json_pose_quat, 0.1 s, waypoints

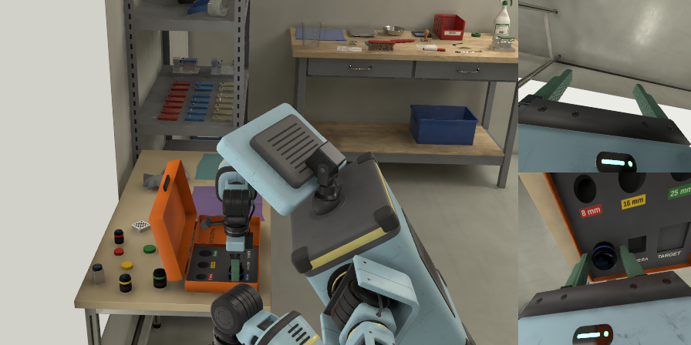R 354 -143 47, 0 0 -100, 1 -100 0, 54. L 346 446 142, 8 0 -100, 0 100 -1, 110. Base. Camera 293 1414 1052, 0 -91 -41, -100 -1 3
{"right": {"position": [0.354, -0.143, 0.047], "rotation": [0.000, -1.000, -0.003, 0.001], "gripper": 0.054}, "left": {"position": [0.346, 0.446, 0.142], "rotation": [0.042, -0.001, 0.999, -0.002], "gripper": 0.110}, "base": [0.000, 0.000, 0.000]}

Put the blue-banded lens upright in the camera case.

{"right": {"position": [0.354, -0.143, 0.046], "rotation": [0.000, -1.000, 0.000, 0.000], "gripper": 0.058}, "left": {"rotation": [0.039, -0.001, 0.999, 0.000]}}
